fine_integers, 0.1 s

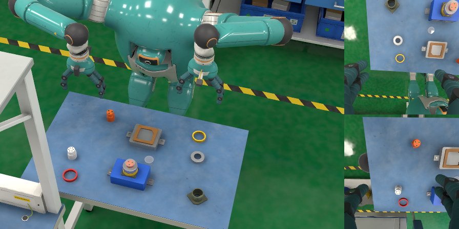R 479 -142 1022, 0 0 -100, -6 100 0, 112, tips 0 -65 146, 12 64 147, -12 64 147. L 462 251 1098, 0 0 -100, 1 -100 0, 112, tips 0 65 146, 12 -64 147, -12 -64 147. Base. Camera 1608 408 2263, -66 -14 -74, -25 97 4
47872,-14178,102249,-883,31385,-14,11239,0,-6532,14603,1152,6417,14719,-1151,6417,14719,46196,25102,109766,31412,145,-20,11237,0,6547,14591,1152,-6401,14704,-1151,-6401,14704,0,0,0

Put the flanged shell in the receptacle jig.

46800,-13506,100848,-2388,31306,-12,9840,0,-5832,14503,1151,5417,14619,-1152,5417,14619,49133,26098,106566,31407,556,-20,9797,0,5847,14591,1152,-5301,14704,-1151,-5301,14704,0,0,0
